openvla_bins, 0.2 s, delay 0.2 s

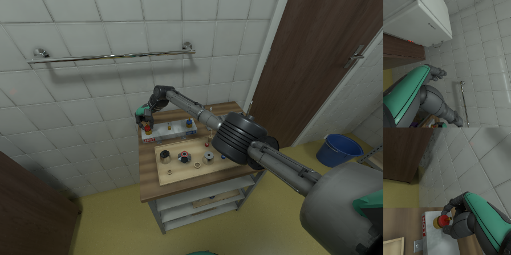R -207 -3 691, -3 72 70, -95 -24 21, 7, tips 5 31 125, 24 62 126, 6 45 70, -9 41 62, -21 40 56. L -511 82 52, 26 -78 57, 87 -7 -49, 96, tips 15 12 123, 21 -106 124, 4 -106 125, -13 -107 122, -28 -104 102. Base. Head -16 38. Camera 549, 3 -72 -69

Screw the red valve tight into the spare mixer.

128 128 128 128 128 128 0 129 128 128 127 128 129 128 128 128 128 128 128 128 128 128 128 128 128 128 128 128 255 128 128 128 128 128 128 128 128 128 128 128 128 128 128 128 128 128 128 128 128
